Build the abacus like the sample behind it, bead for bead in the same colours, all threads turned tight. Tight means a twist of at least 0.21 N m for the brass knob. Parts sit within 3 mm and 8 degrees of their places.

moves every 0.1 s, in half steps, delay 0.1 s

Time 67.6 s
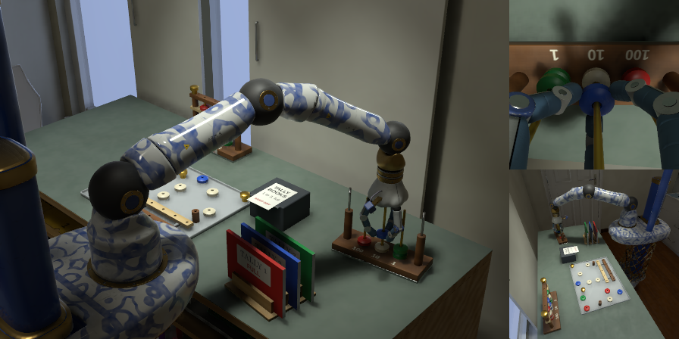C529 R571735600500600500460500592030t500478646i522513647m481511647e497641583

R500494500t500498500i502501500m498501500
R500476500t500494500i505503500m494503500
R498450499t500489500i509505500m490506500
R498420499t500489500m490506500e484464500
R500400500i504502500m493504500
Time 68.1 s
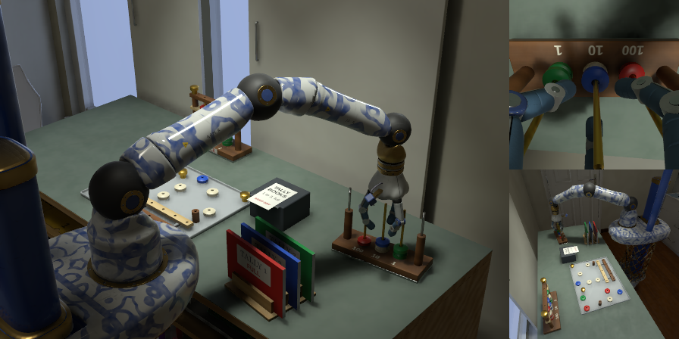C529 R571725600500600500460500592049t500468647i530517647m473516647e495636582

R502392501
R497400501
R480420507500502500500
R460444519500504500500
R430468532499506502500
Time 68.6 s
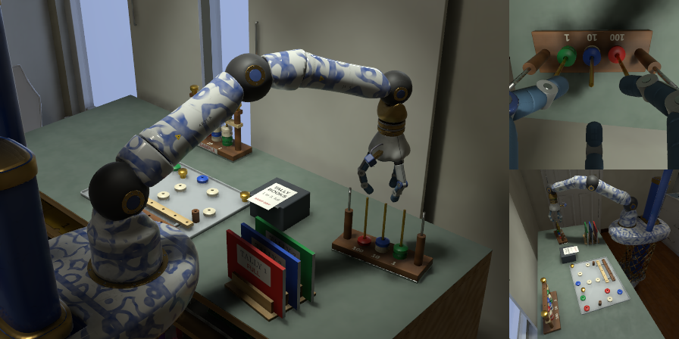C529 R568704601501600501461500592055t500465647i531518647m469518647e491627581

R406486542499506502500
R390502551499508502500e416444534
R382510554499510502500
R381520556499512502500
R383526552499512502500
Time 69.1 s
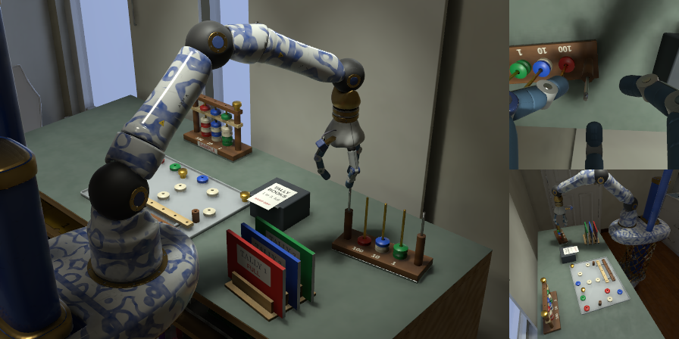C529 R539703615500600500469500595055t500465647i531518647m469518647e468610588

R384532553499512502500
R386538554500512500500e430486523
R384542553500512500500e431492526
R385544551499512502500
R388544550499512502500
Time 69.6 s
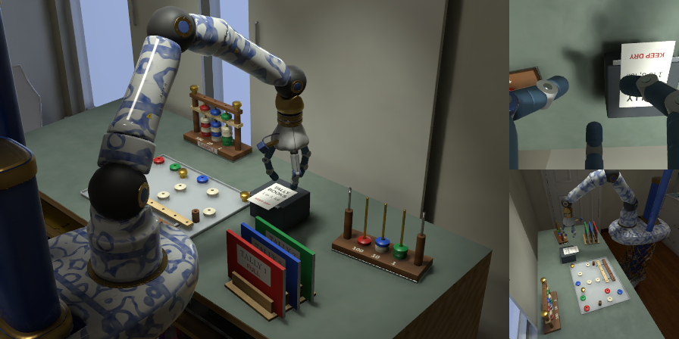C529 R512712628501600500478500598055t500465647i531518647m469518647e453607593

R390546551499512502500
R387548552500512500500
R388548550500512500500e439518528
R388548550502510501500e439524528
R391550550501508503500e443528528
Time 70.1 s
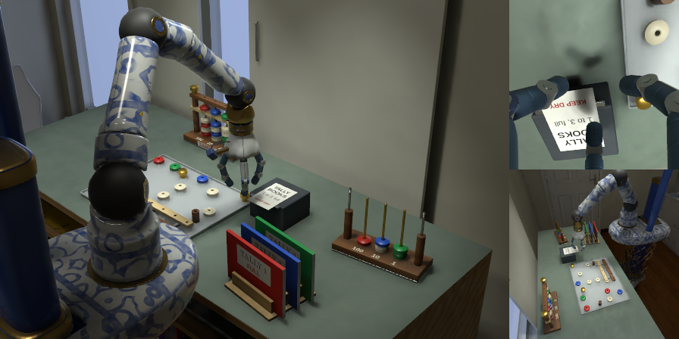C529 R481726643501600500490500599055t500465647i531518647m469518647e435610601

R405552544500506500500
R420554538500506500500
R448552524
R475544512
R495526502
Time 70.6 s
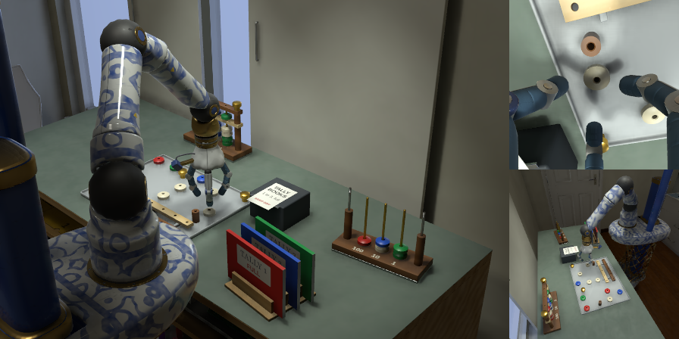C529 R463739651501600499494501600055t500465647i531518647m469518647e426618607

hold
hold
hold
hold
hold
R500518500t500505500i495497500m505497500
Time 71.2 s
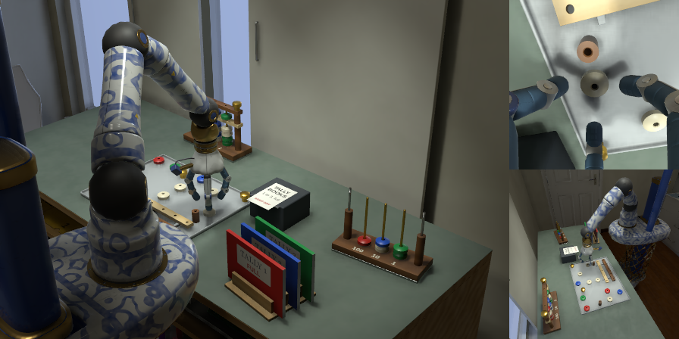C529 R463740651500600500494500600055t500465647i531518647m469518647e427619608

R500538500
R502546501t500505500i495497500
R500540500t500505500i495497500m505497500
R500522500t500505500i495497500m505497500
Rt500505500i495497500m505497500
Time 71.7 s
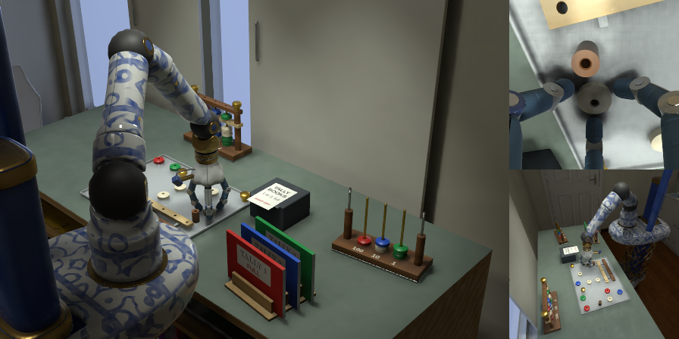C529 R463749651500600500494501600041t500471647i524514647m475514647e429624611

R500500500t500505500i495497500m505497500
Rt500505500i495497500m505497500
Rt500505500i495497500m505497500
Rt500501500i497499499m502499499
Rt500505498i492496496m507496496
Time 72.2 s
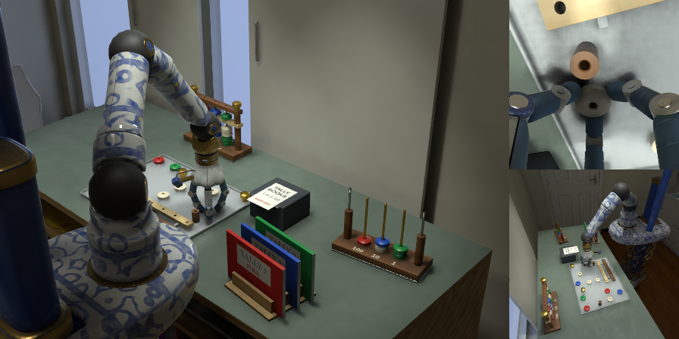C529 R463749651500600500494500600030t500477647i519511648m480512648e429624611

Rt500509496i487493493m512493494
Rt500511495i485491492m514492493
Ri486492493
R501496498i487492493
R504476497
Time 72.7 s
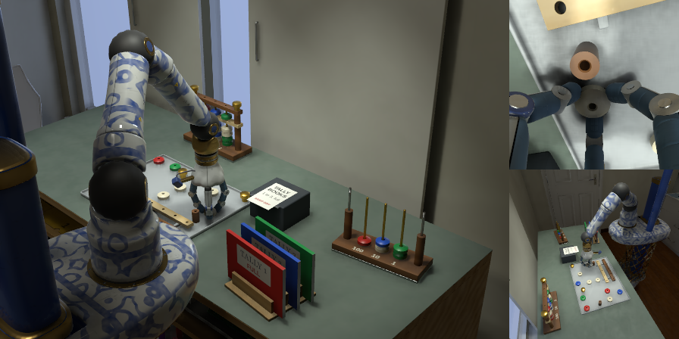C529 R463749651500600500494500600027t500478646i518511646m482511646e429624611

R513452493m513492493e496470482
R539432483500496500500e510458474
R566424470500494500500e527454467
R592420461500492500500e543452462
R603422454499490502500e550458463
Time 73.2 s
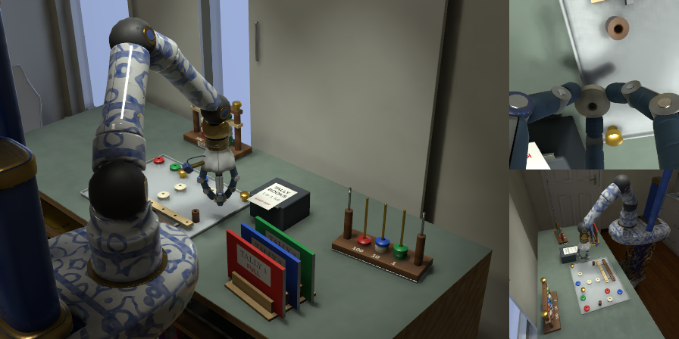C529 R476733646500600500490500599027t500478646i518510646m482511646e434613604

R611428451500488500500e555468466
R614438450500486500500e556476469
R616444450498486499500
R620446447498486499500
R623450446500484500500t500511495i488492494m512492494
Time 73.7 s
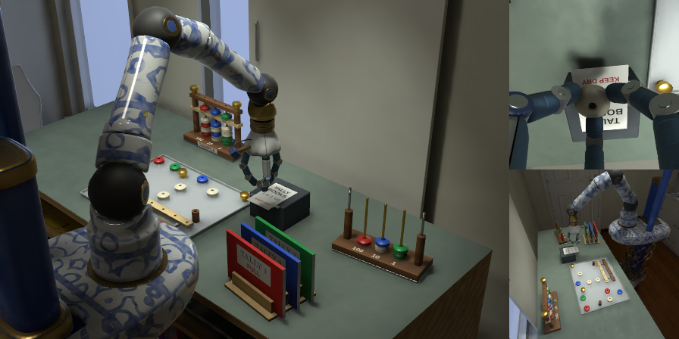C529 R505716632500600500478500598027t500478646i518510646m482511646e449607595

R623452446500484500500
R620456447500486500500e563512480
R620458447501486498500e564518483
R623464446501488498500
R626472446499488497500
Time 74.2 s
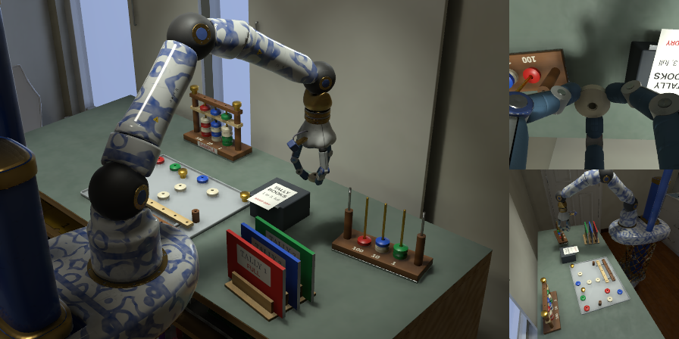C529 R537705618499600500466499594027t500478646i518510646m482511646e467611589

R619486449499490497500
R605498455501492498500
R573514467i488491494m511491495
R545524481
R520518493
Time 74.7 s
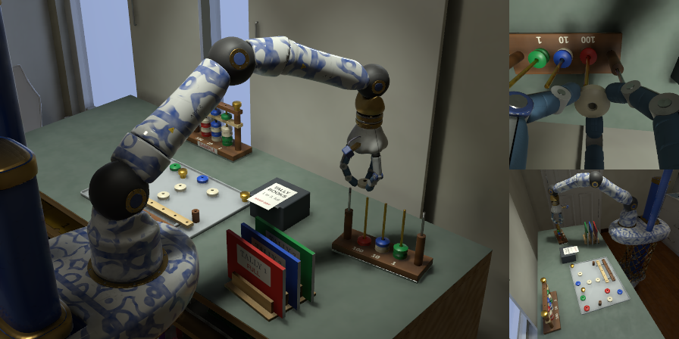C529 R559705608499600500460500592027t500477646i518510646m482511646e483620585

hold
R500500500
hold
R499502502
R496512503
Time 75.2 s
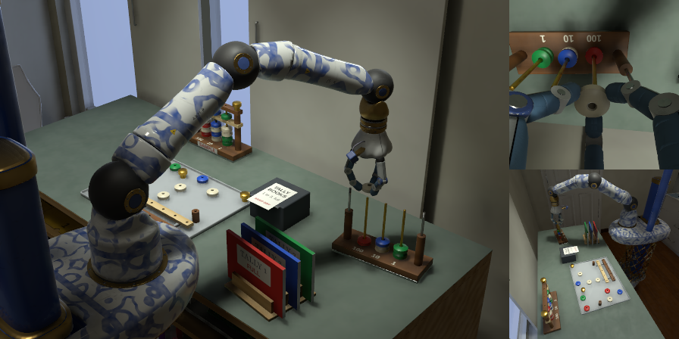C529 R561707607500600500460500592027t500477646i518510646m482510646e485622584

R495524504
R498528504
R499526502
R500526500
R498532499e503516511
